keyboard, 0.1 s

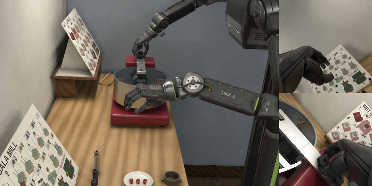R 33 551 1713, 2 100 1, -98 2 -19, 22, tips 9 24 103, 20 59 105, 4 57 105, -8 33 49, -18 33 45. L 1 491 998, -57 82 -2, 82 57 2, 22, tips 12 -22 104, 18 -57 106, 3 -57 106, -11 -58 102, -23 -59 92. Base. Camera 795, 2 40 91, 100 -5 0

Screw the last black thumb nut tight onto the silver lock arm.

R> e11 x15
